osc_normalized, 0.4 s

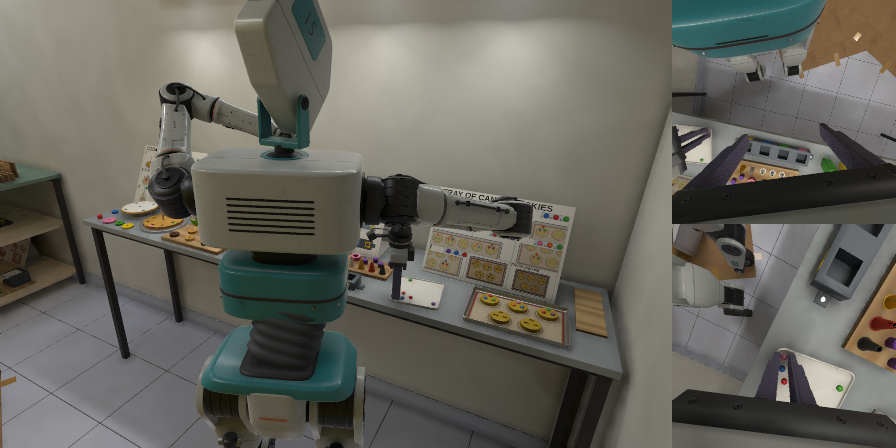R 334 -270 22, 1 0 -100, 100 -6 1, 15. L 300 41 244, 0 0 -100, 0 100 0, 128. Base. Camera -758 -194 688, 92 9 -38, 10 -99 1

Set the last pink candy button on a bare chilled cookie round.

[0.000, 0.000, 0.000, 0.000, 0.000, 0.000, 0.85, 0.000, 0.000, 0.000, 0.000, 0.000, 0.000, -1.00, 0.000, 0.000, 0.000]
